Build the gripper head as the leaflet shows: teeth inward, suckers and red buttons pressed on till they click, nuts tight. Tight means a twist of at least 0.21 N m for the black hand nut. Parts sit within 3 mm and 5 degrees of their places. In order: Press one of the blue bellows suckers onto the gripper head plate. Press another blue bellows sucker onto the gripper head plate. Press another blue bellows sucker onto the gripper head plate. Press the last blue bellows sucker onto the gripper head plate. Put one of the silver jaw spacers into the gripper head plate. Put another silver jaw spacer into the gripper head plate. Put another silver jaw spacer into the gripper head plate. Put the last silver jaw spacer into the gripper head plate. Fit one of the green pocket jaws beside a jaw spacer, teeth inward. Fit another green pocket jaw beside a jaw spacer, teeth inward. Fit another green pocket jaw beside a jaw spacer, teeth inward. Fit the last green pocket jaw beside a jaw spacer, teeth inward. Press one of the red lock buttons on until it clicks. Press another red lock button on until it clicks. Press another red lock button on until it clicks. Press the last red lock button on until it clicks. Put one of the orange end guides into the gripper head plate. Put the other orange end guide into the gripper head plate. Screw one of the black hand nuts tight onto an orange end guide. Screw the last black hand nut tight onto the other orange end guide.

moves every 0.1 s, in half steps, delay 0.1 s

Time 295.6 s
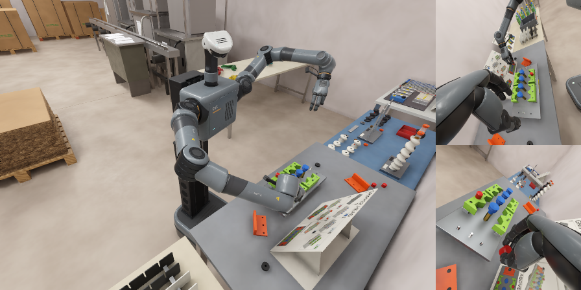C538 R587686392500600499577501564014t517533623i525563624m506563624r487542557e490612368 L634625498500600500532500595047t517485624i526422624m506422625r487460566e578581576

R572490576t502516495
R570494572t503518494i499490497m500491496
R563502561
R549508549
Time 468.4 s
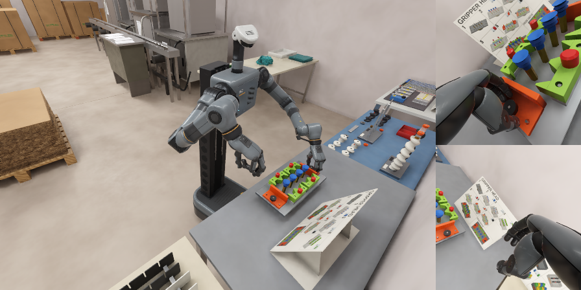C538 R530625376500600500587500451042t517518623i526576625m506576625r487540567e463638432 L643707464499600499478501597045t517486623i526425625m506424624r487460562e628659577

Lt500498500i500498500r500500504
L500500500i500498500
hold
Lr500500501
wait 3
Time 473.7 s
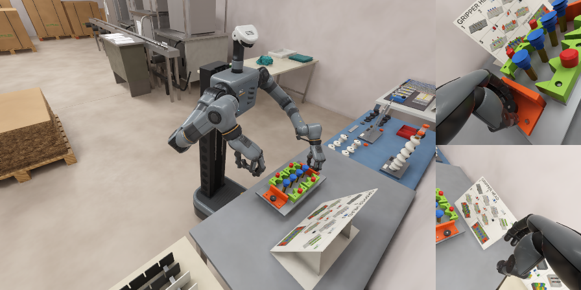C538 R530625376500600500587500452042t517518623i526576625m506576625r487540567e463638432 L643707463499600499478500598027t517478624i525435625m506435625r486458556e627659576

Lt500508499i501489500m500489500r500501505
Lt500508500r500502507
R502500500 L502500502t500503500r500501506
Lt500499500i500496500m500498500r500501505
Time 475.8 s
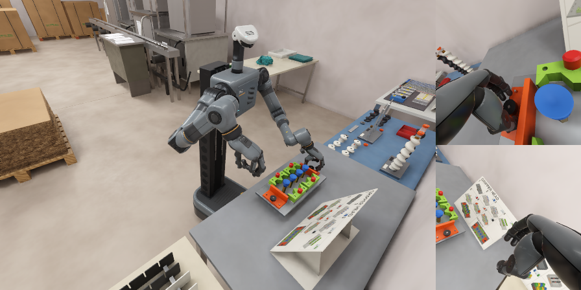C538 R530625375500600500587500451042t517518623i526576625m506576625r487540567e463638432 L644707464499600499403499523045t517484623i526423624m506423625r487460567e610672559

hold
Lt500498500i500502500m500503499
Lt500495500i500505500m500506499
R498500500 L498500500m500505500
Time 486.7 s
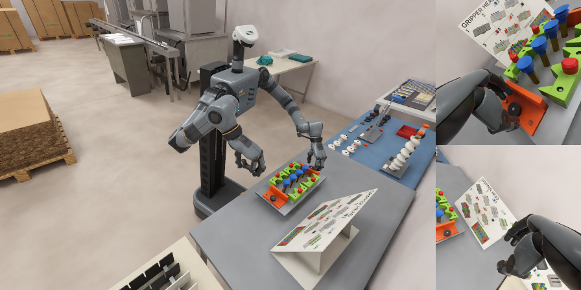C538 R530625375500600500587500451042t517518623i526576625m506576625r487540567e463638432 L642696465499600499478500597046t517484623i526421625m506421625r487460566e630656578

R502498502 L491410538m500502500e523464533
L491412546i500502500
R502500500 L489416550
L487426548
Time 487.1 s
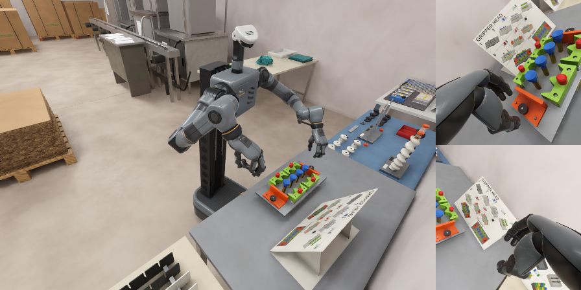C538 R530625376500600500587500451042t517518623i526576625m506576625r487540567e463638431 L640677474499600499478501597044t517484623i526423625m506423625r487460566e634649586

L487440542
L489452534
L491464528
R500500500 L496476520
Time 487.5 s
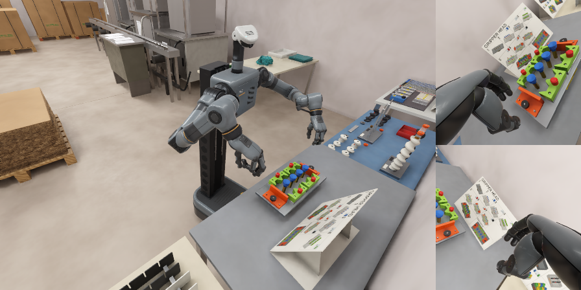C538 R530625376500600500587500452042t517518623i526576625m506576625r487540567e463638431 L638667481499600499478501597044t517484623i526423625m506423625r487460566e635644592

hold
R498500500 L498498500
hold
L500500500
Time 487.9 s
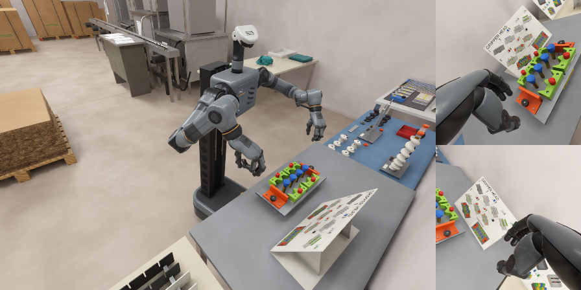C538 R530625376500600500587500452042t517518623i526576625m506576625r487540567e463638432 L637665483498600499478500597044t517484623i526423625m506423625r487460566e635644593

hold
hold
L502498502
hold
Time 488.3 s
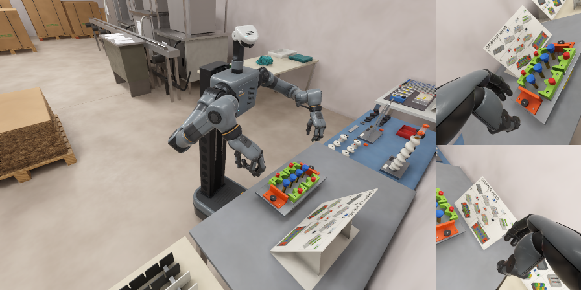C538 R530625376500600500587500452042t517518623i526576625m506576625r487540567e463638432 L638664483498600499478500597044t517484623i526423625m506423625r487460566e635644593

hold
hold
hold
hold
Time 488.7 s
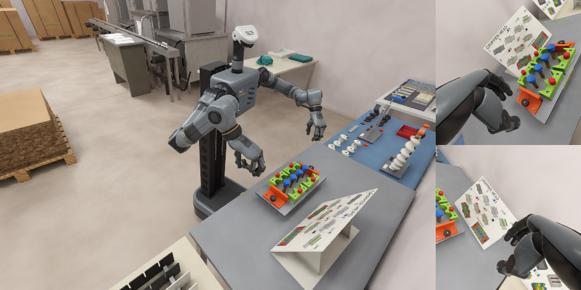C538 R530625376500600500587500452042t517518623i526576625m506576625r487540567e463638432 L638664483498600499478500597044t517484623i526423625m506423625r487460566e635643593

hold
hold
hold
hold
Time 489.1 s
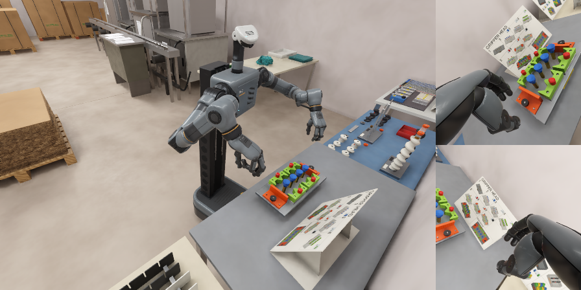C538 R530625376500600500587500452042t517518623i526576625m506576625r487540567e463638432 L638664483498600499478500597044t517484623i526423625m506423625r487460566e635643593

done
